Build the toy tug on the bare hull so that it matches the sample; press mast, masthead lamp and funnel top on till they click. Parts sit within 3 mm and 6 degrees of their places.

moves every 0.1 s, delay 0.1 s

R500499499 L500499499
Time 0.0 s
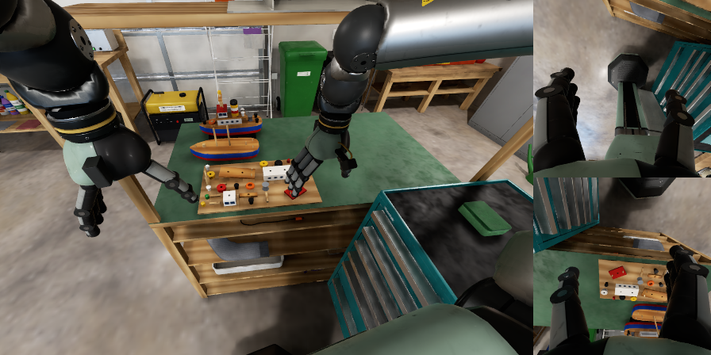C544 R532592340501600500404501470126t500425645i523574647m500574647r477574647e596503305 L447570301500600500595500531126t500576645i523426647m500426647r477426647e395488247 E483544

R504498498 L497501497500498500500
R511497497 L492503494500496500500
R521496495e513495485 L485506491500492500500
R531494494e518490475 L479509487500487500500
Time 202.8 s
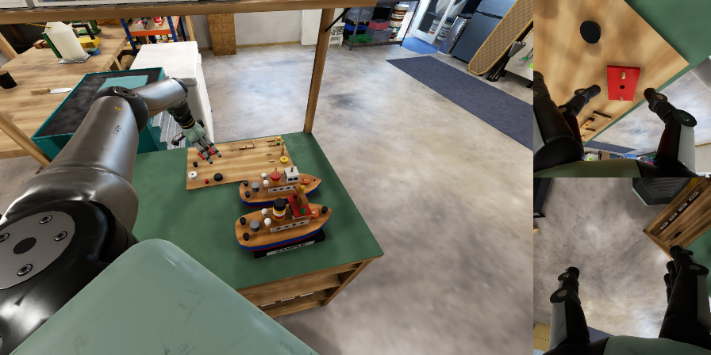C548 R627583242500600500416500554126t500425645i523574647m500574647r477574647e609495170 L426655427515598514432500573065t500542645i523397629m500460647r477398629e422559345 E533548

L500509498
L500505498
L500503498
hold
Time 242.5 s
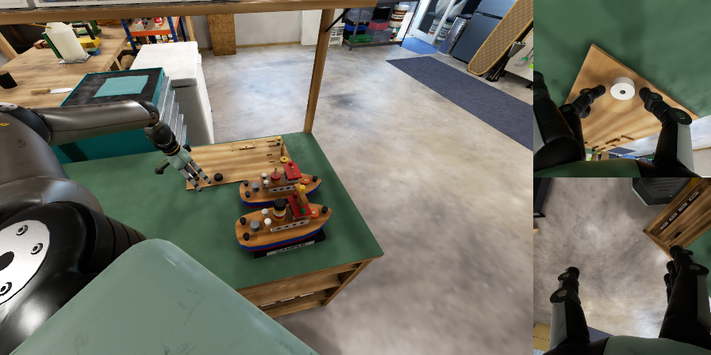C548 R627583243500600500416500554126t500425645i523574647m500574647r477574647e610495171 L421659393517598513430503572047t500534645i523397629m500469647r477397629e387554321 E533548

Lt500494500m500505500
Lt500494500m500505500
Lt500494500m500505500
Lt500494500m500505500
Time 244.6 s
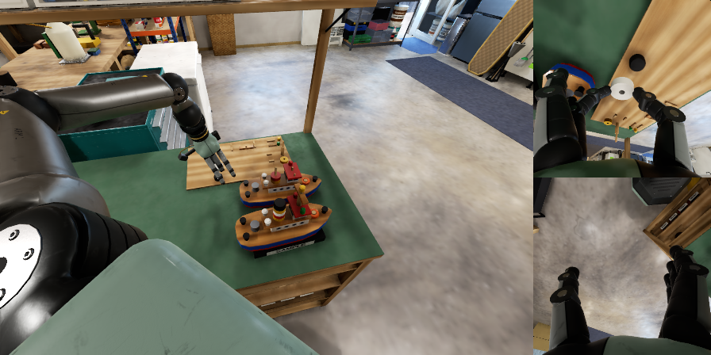C548 R627583243500600500416500554126t500425645i523574647m500574647r477574647e610495171 L455637385519598509444503583030t500524645i523420644m500477647r477422645e392549327 E533548

L544478488500507500500i500501500
L544479488499507500500
L545480488499507500500
L546480488500507500500
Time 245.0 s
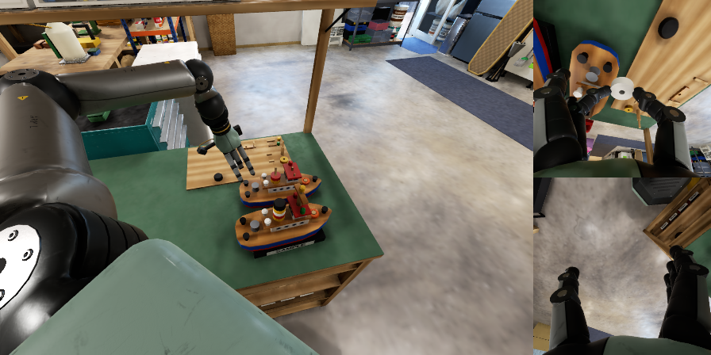C548 R627583243500600500416500554126t500425645i523574647m500574647r477574647e609495171 L474628381520598507453503588030t500524645i523422645m500477647r477422645e401545334 E533548

L544482488500507500500
L545483488500507499500e533486515
L541488488500506499500e532488513
L534494490500505500500e529492511
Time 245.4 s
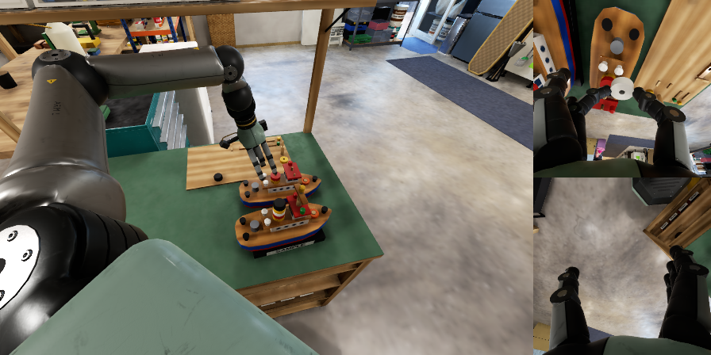C548 R627583243500600500416500554126t500425645i523574647m500574647r477574647e609495170 L493620376520598505463503593030t500524645i523422645m500477647r477422645e414540341 E533548

L523500493500504500500
L511504497
L503504498
hold
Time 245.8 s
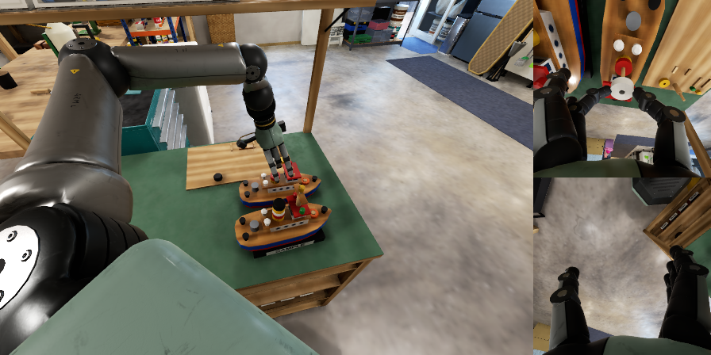C548 R627584243500600500416500554126t500425645i523574647m500574647r477574647e609495170 L504619373520598504468503595030t500524645i523422645m500477647r477422645e422538344 E533548

hold
hold
hold
hold
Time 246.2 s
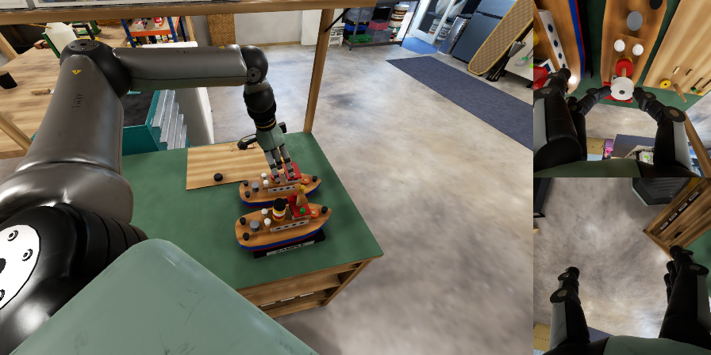C548 R627583243500600500416500554126t500425645i523574647m500574647r477574647e609495170 L505620373521598504468503595030t500524645i523422645m500477647r477422645e423538345 E533548

hold
L499500500
hold
hold
hold
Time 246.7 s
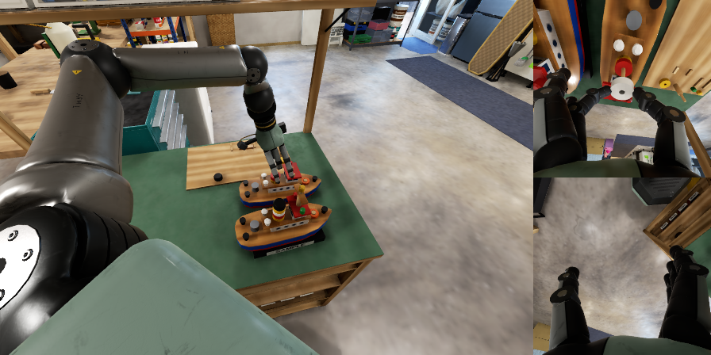C548 R627583242500600500416500554126t500425645i523574647m500574647r477574647e609495170 L505620373521598504468503595030t500524645i523422645m500477647r477422645e423538345 E533548

L499500499
L499503499
L500505499499500500500
L500505500
L499505499
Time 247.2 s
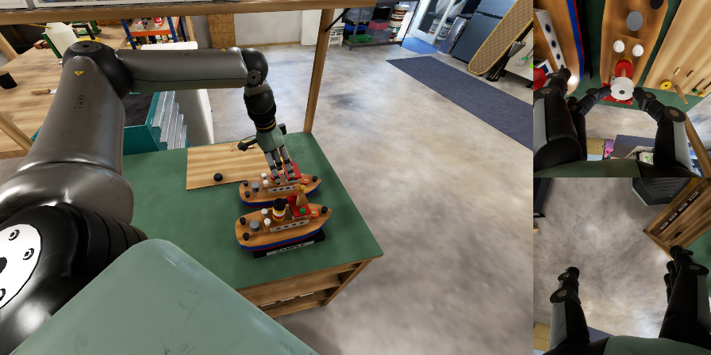C548 R627583243500600500416500554126t500425645i523574647m500574647r477574647e609495170 L505622374521598503468504595030t500524645i523422645m500477647r477422645e423539345 E533548

L499505499
L499505499
L499504499
L499503499
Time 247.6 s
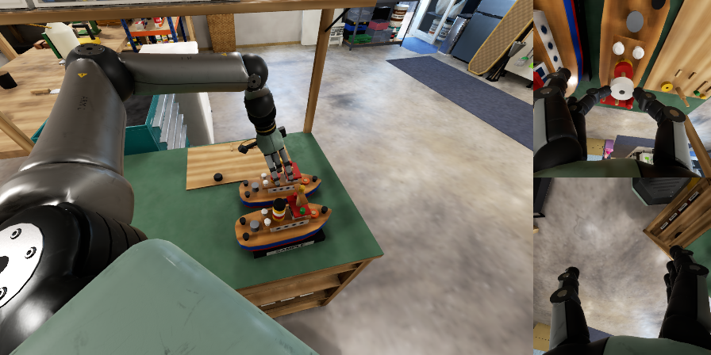C548 R627583242500600500416500554126t500425645i523574647m500574647r477574647e609495170 L505624373520598503468504595030t500524645i523422645m500477647r477422645e423540345 E533548

hold
hold
L500503499
L500509499
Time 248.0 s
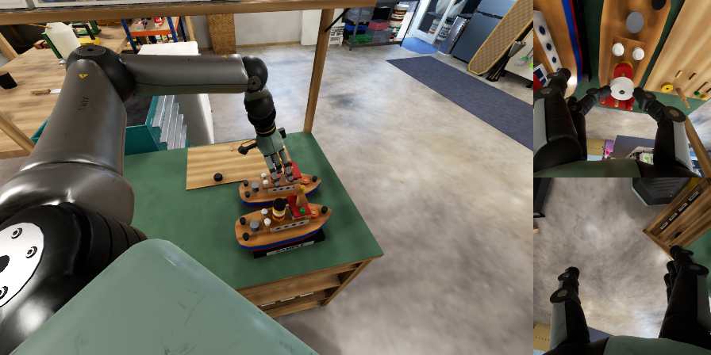C548 R627583242500600500416500554126t500425645i523574647m500574647r477574647e609495170 L505625373521598503468504595030t500524645i523422645m500477647r477422645e423541345 E533548

L499514499
L499515499
L499511499
L500507499
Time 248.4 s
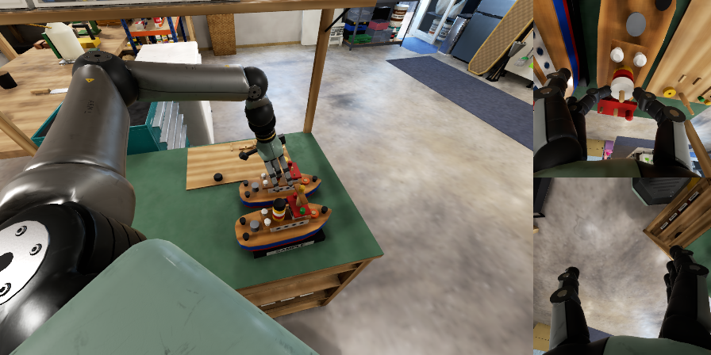C548 R627583242500600500416500554126t500425645i523574647m500574647r477574647e609495170 L505631373520598503468504595030t500524645i523422645m500477647r477422645e424543346 E533548

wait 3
Lt500494498m500509497
Lt500499500m500501500
Lt500501500m500499500
Lt500501500
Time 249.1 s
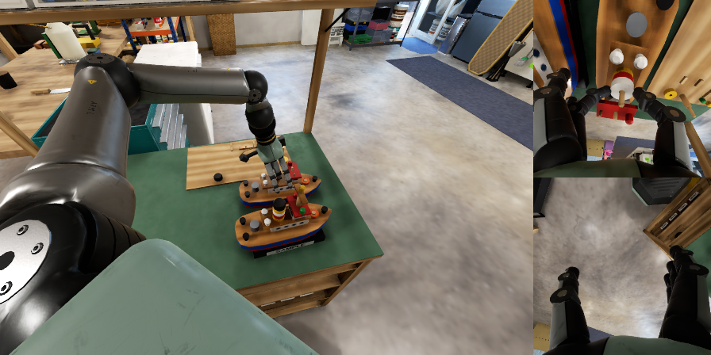C548 R627583242500600500416500554126t500425645i523574647m500574647r477574647e609495170 L505633373521598503468504595032t500526645i523422645m500475647r477422645e424544346 E533548

Lt500501500m500499500
Lt500501500
Lt500505500i500498499m500495500r500498499
Lt500510500i500488494m500493500r500488494
Lt500508500i500483491m500493500r500483491
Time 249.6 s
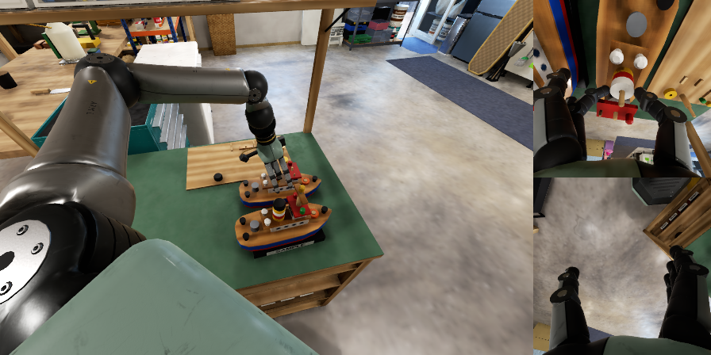C548 R627583242500600500416500554126t500425645i523574647m500574647r477574647e609495170 L505633373521598503468504595036t500527645i523422645m500474647r477422645e424544346 E533548

Lt500505500i500486492
Li500488491r500488491
Li500492493
L499494500i500493494r500494494
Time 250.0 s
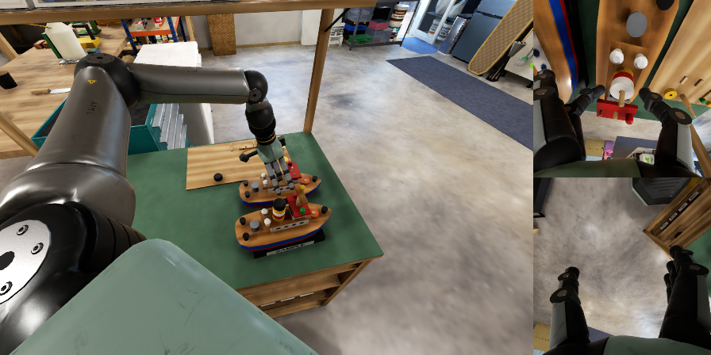C548 R627583242500600500416500554126t500425645i523574647m500574647r477574647e609495170 L505633373521598503468504595050t500534645i523405636m500467647r477405635e424544346 E533548

L499485500r500495496
L501476506500497500500i500497498
L505470517500492500500e510484501
L508475528500487500500
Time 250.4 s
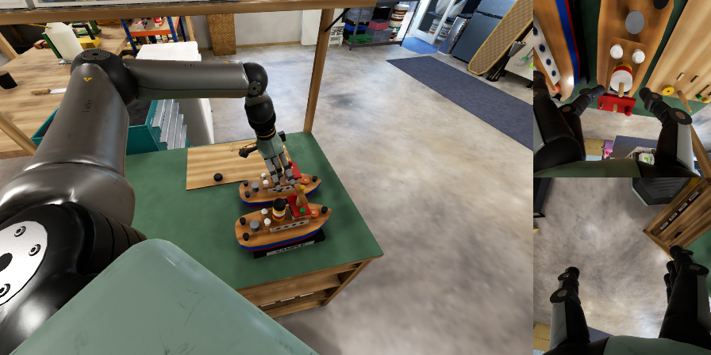C548 R627583242500600500416500554126t500425645i523574647m500574647r477574647e609495170 L505627375521598504466504594050t500535645i523398629m500467647r477397629e424542345 E533548

L511489537500484500500
L512504540500482500500
L512513541501481500500
L511520540501482500500
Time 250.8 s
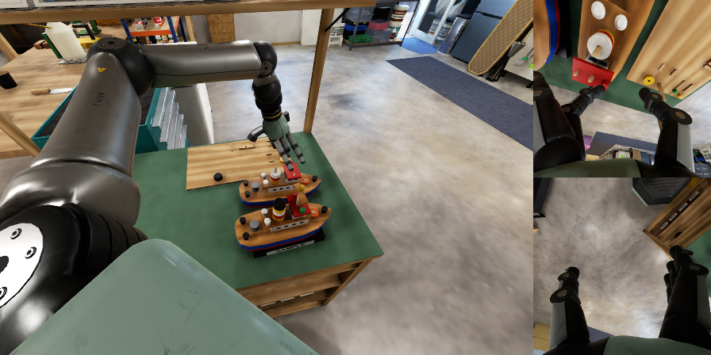C548 R627583243500600500416500554126t500425645i523574647m500574647r477574647e609495170 L510622392519598508443504582050t500535645i523397629m500467647r477397629e437540349 E533548

L510526539501482500500
L510533537501483500500
L510538533501485500500
L507540526501487500500
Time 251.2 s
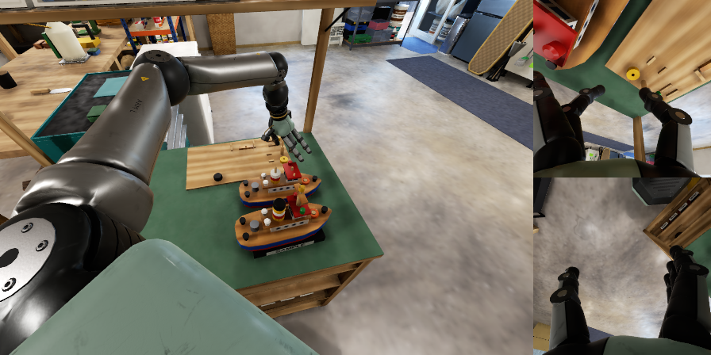C548 R627583242500600500416500554126t500425645i523574647m500574647r477574647e609495170 L514633408516598513425504566050t500535645i523397629m500467647r477397629e450545350 E533548

L504537517502492500500
L502528508502496500500
L500518502501498500500
L499509500
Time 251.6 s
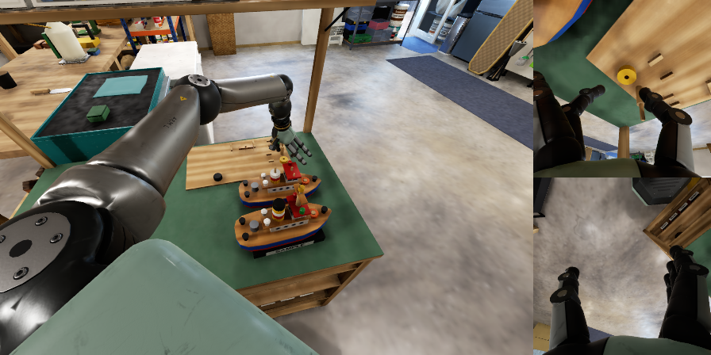C548 R627583242500600500416500554126t500425645i523574647m500574647r477574647e609495170 L517649416514598516417503555050t500535645i523397629m500467647r477397629e463556349 E533548

hold
hold
hold
L498502499
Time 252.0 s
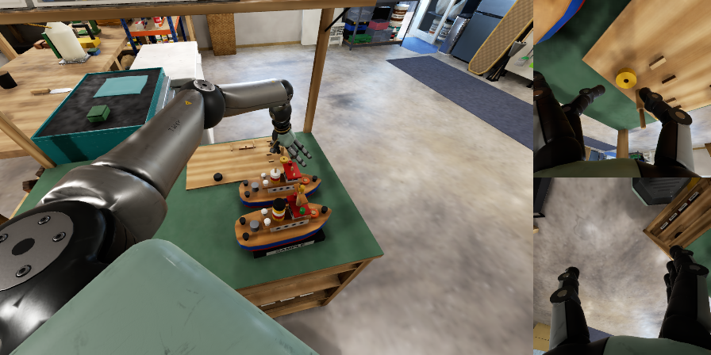C548 R627583242500600500416500554126t500425645i523574647m500574647r477574647e609495170 L517651417514598516417503555050t500535645i523397629m500467647r477397629e463557350 E533548

L497506500
L496509501
L497510501
L498510500
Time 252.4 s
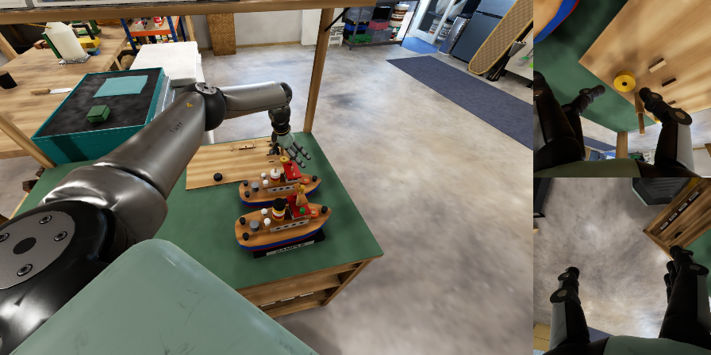C548 R627583242500600500416500554126t500425645i523574647m500574647r477574647e609495170 L516653417514598516417503555050t500535645i523397629m500467647r477397629e464559349 E533548

L499509499
L500506499
L499503499
hold
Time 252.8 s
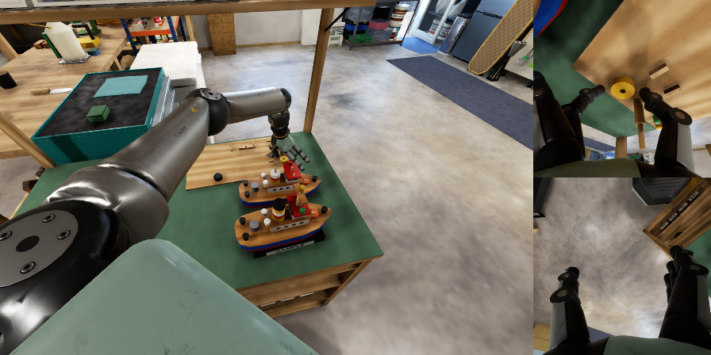C548 R627583242500600500416500554126t500425645i523574647m500574647r477574647e609495170 L516658418514598516417503555050t500535645i523397629m500467647r477397629e465562349 E533548

L498500499
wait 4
L499499498
hold
hold
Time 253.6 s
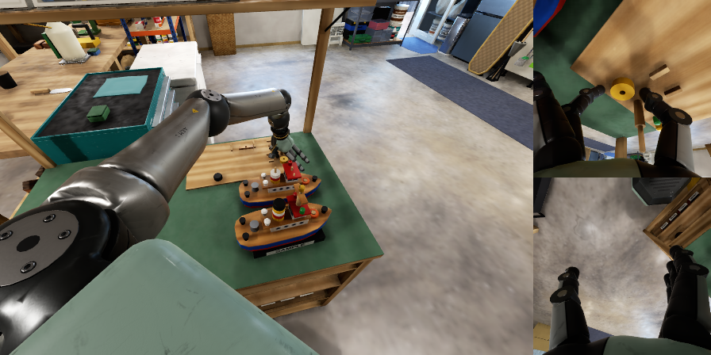C548 R627583242500600500416500554126t500425645i523574647m500574647r477574647e609495170 L516658418514598516417503555050t500535645i523397629m500467647r477397629e465562349 E533548

Lt500498500m500502500
Lt500495500m500506500
hold
Lt500494500m500506500
Lt500494500m500506500
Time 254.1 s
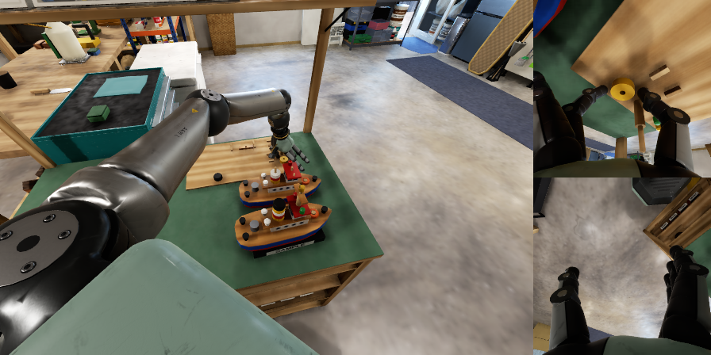C548 R627583242500600500416500554126t500425645i523574647m500574647r477574647e609495170 L516658418514598516417503555042t500531645i523397629m500472647r477397629e465562349 E533548

Lt500494500m500506500
Lt500494500m500506500
Lt500497500m500503500
Lt500496499i500501501m500507498r500501501
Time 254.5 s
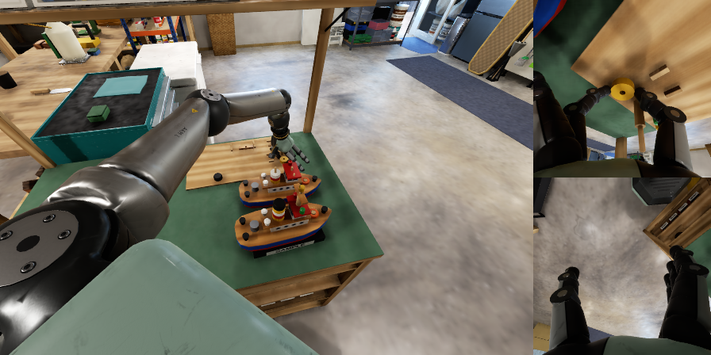C548 R627583242500600500416500554126t500425645i523574647m500574647r477574647e609495170 L516658418514598516417503555032t500526646i523397629m500476647r477397629e465562349 E533548

L499500498t500492497i500504503m500513495r500504503
L499498498t500488496i500507506m500518493r500507506
L498490498i500506505r500506505
L498479498t500488496i500506505r500506505e497486503
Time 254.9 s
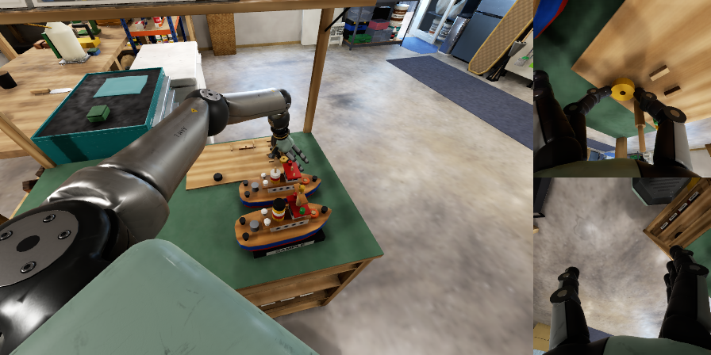C548 R627583242500600500416500554126t500425645i523574647m500574647r477574647e609495170 L515657417514598516417503555030t500525645i523403634m500478646r477403634e464561349 E533548

L498465495i500506505r500506505e491476504
L497454491i500507505r500507505
L495449483500501500500
L493452476499502500500
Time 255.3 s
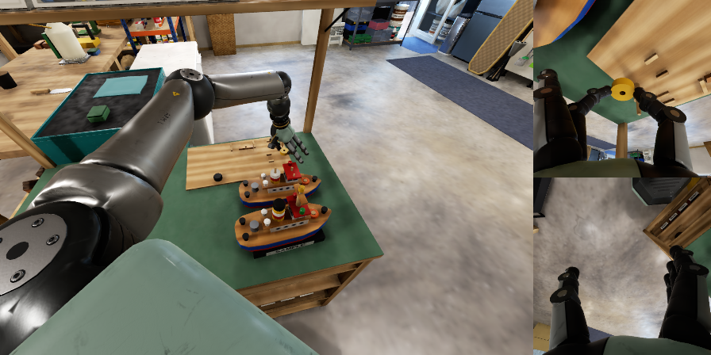C548 R627583242500600500416500554126t500425645i523574647m500574647r477574647e609495170 L515642415514598516417503555030t500525645i523409639m500478646r477409639e458552350 E533548

L491456470499503500500i500503502r500503502
L490461464500504500500
L489467458500504500500e468483495
L488472454499504500500e471480493
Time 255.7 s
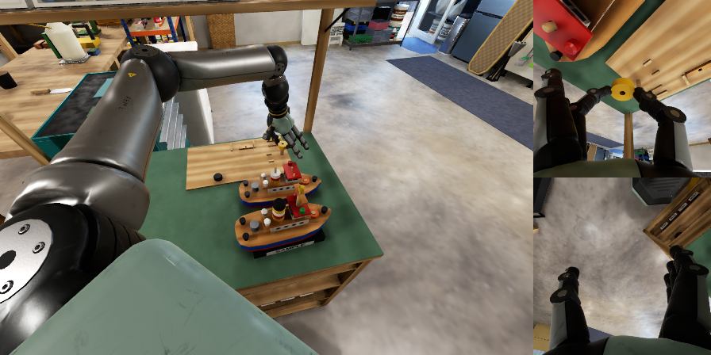C548 R627583242500600500416500554126t500425645i523574647m500574647r477574647e609495170 L512623401515598516420503559030t500525645i523412641m500478646r477412641e443542349 E533548

L486480452499504500500e472478491
L486488451499504500500e474481490
L488499456499504500500
L491507465499503500500
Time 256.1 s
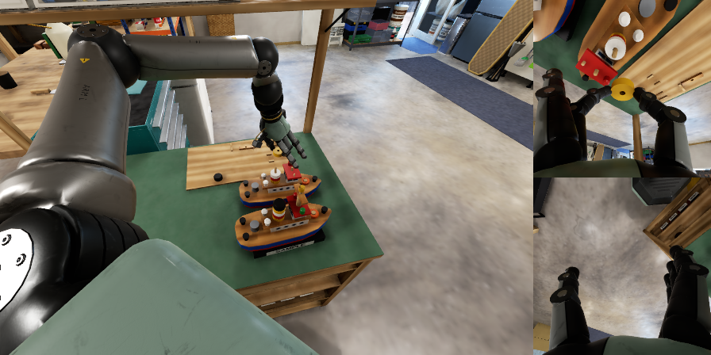C548 R627583242500600500416500554126t500425645i523574647m500574647r477574647e609495170 L506616380516597515423503564030t500525645i523413641m500478646r477413641e429533346 E533548

L495510480499502500500
L498509492
L499506497
L499501498499500500500
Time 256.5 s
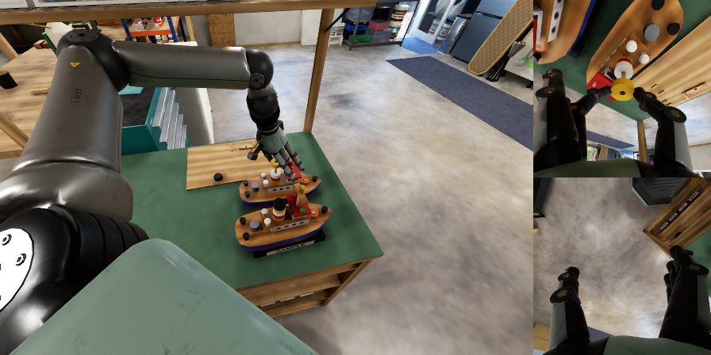C548 R627583243500600500416500554126t500425645i523574647m500574647r477574647e609495170 L505620373517598514425503566030t500525645i523413641m500478646r477413641e424535344 E533548

hold
hold
L499500500
L500502500500500501500
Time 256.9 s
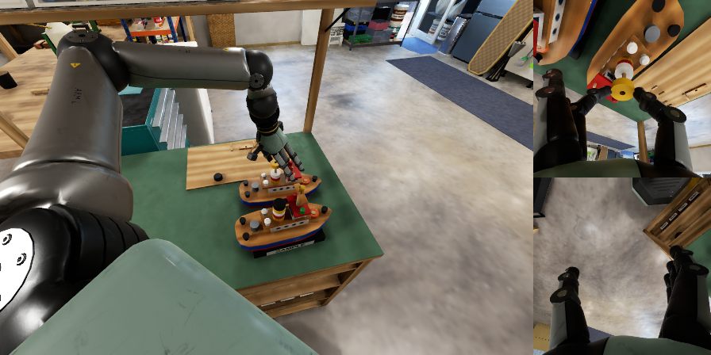C548 R627583242500600500416500554126t500425645i523574647m500574647r477574647e609495170 L505620373517598513425504566030t500525645i523413641m500478646r477413641e424535344 E533548

L500504500
L500505500501500501500
L500505500
L499505499
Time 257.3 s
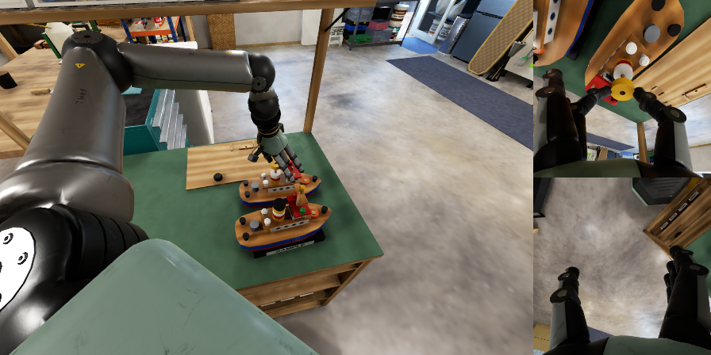C548 R627583243500600500416500554126t500425645i523574647m500574647r477574647e609495170 L505623373515598514425502566030t500525645i523413641m500478646r477413641e426536345 E533548

L499505499
L499505499
L500504499
L499504499
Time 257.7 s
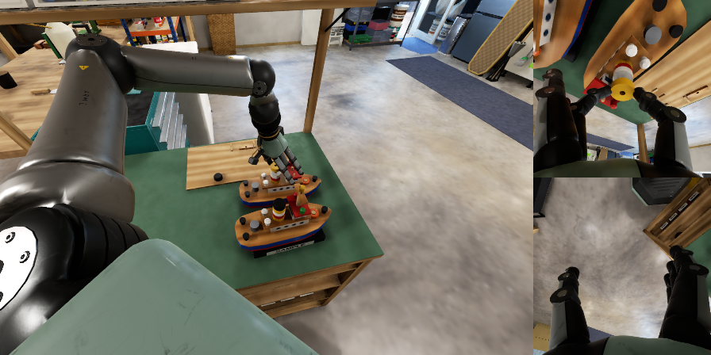C548 R627583242500600500416500554126t500425645i523574647m500574647r477574647e609495170 L505625373515598514425502566030t500525645i523413641m500478646r477413641e426537345 E533548

L499505499
L499505499
L499505499
L499505499
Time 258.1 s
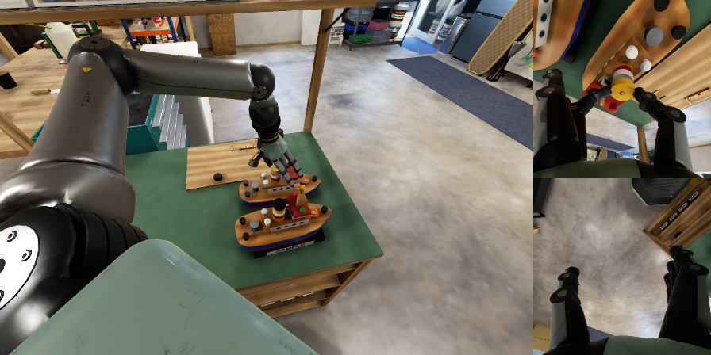C548 R627583242500600500416500554126t500425645i523574647m500574647r477574647e609495170 L505627373515598514425502566030t500525645i523413641m500478646r477413641e426538345 E533548

L499505499
L500504499
L500502499
L499500499
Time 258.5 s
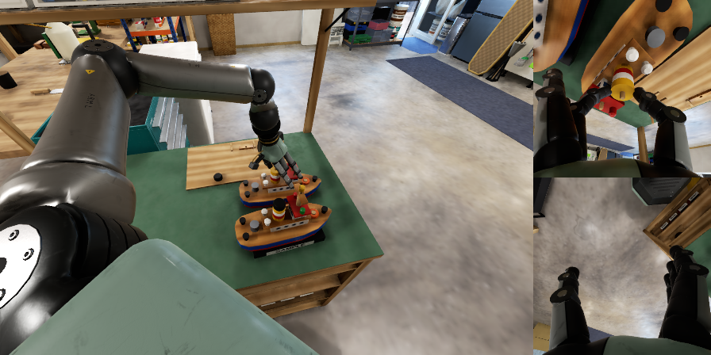C548 R627583242500600500416500554126t500425645i523574647m500574647r477574647e609495170 L505629373515598514425502566030t500525645i523413641m500478646r477413641e426539346 E533548

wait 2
Lt500493498m500511497
Lt500498500m500503500
Lt500501500m500499500
hold
Lt500501500
Lt500501500m500499500
Lt500504500m500497500
Lt500508500i500494496m500491500r500494496
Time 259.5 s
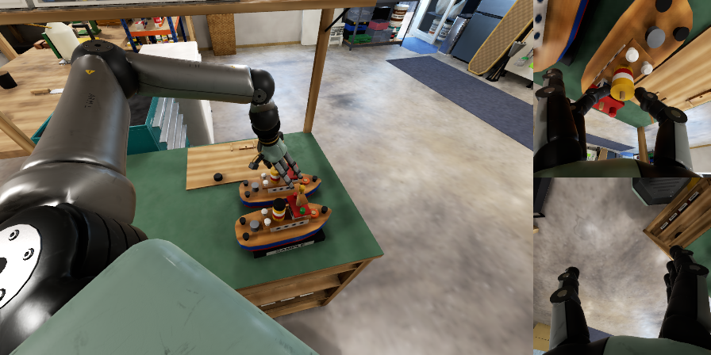C548 R627583243500600500416500554126t500425645i523574647m500574647r477574647e609495170 L505629373515598514425502566035t500528645i523413641m500475647r477413641e426539346 E533548

Lt500510500i500489492m500489500r500489492
Lt500509500i500489492m500490500
Li500492493r500492493
Li500494495r500493494
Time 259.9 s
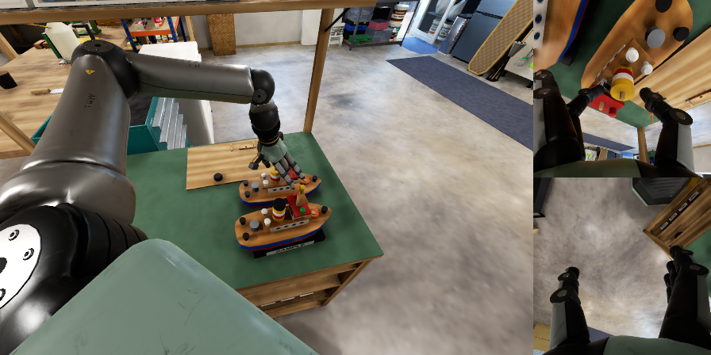C548 R627583243500600500416500554126t500425645i523574647m500574647r477574647e609495170 L505629373515598514425502566054t500536645i523403634m500465647r477404635e426539346 E533548

Li500495496r500496497
Lr500494494
L499497499r500497497
L499489499i500499499
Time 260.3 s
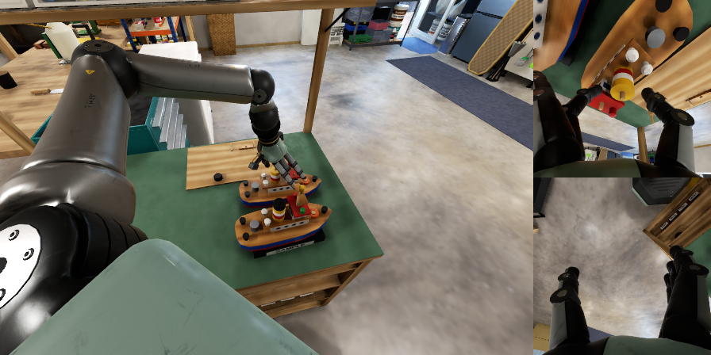C548 R627583242500600500416500554126t500425645i523574647m500574647r477574647e609495170 L505629373515598514425502566058t500538645i523398630m500463647r477399631e426539346 E533548

L496480498
L486470493499500501500e490487494
L476465487498500503500e486478490
L472463481497500504500e483470486
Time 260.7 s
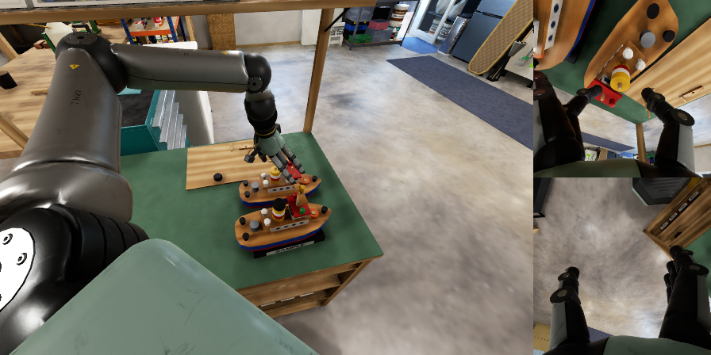C548 R627583242500600500416500554126t500425645i523574647m500574647r477574647e609495170 L501620371514598513425502566058t500538645i523399630m500463647r477398630e423536344 E533548

L473464476496500504500e486470485
L480464471495500505500e492470486
L489465466495500506500e502466487
L501468463495500506500e513464489
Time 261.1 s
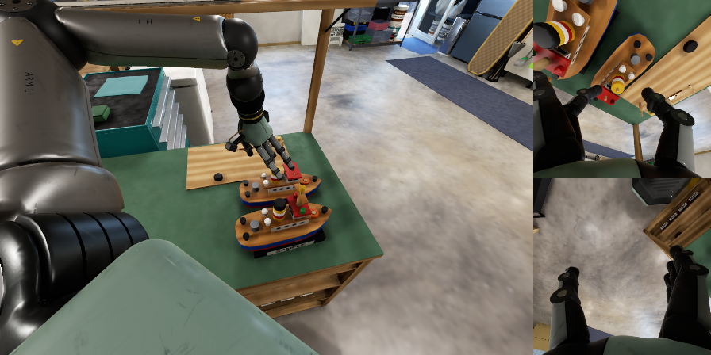C548 R627583243500600500416500554126t500425645i523574647m500574647r477574647e610495170 L492604360508599507425501566058t500539645i523399631m500463647r477398629e416523338 E533548

L510473463495500505500e521463490
L515480469495500505500e524471494
L515487476e522483498
L510494485498500502500
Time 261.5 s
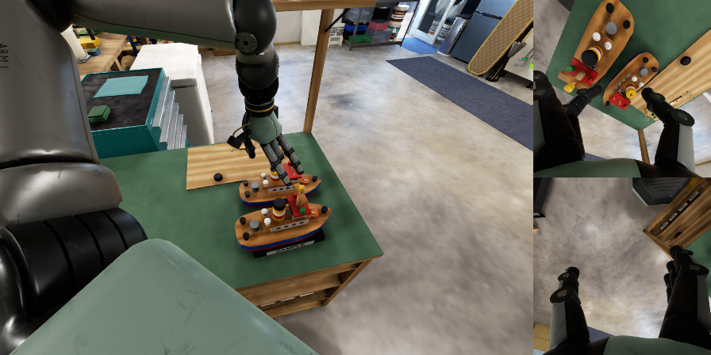C548 R627583243500600500416500554126t500425645i523574647m500574647r477574647e609495171 L497593345501600501425500566058t500539645i523399631m500463647r477398629e424507333 E533548

L505498492
hold
L499500498
hold
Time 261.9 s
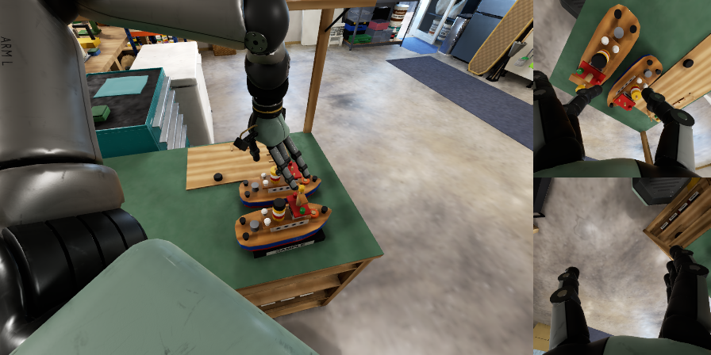C548 R627583243500600500416500554126t500425645i523574647m500574647r477574647e609495170 L498593343500600500425500566058t500539645i523399631m500463647r477398629e427506333 E533548

hold
B500500501
B501497503
B502492508
B502487513
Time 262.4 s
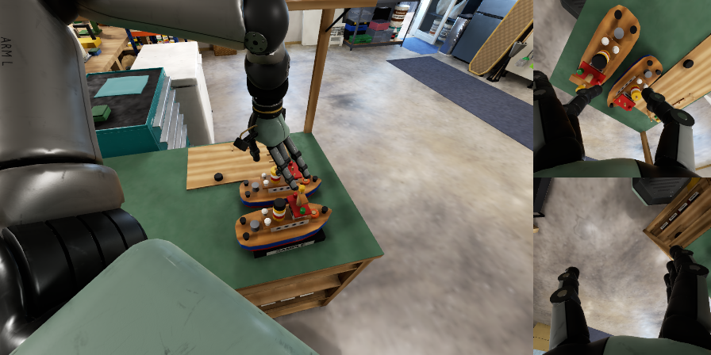C548 R627583243500600500416500554126t500425645i523574647m500574647r477574647e609495170 L498593343500600500425500566058t500539645i523399631m500463647r477398629e427506333 E533548

B503482518
B505477523
B506472528
B507468532
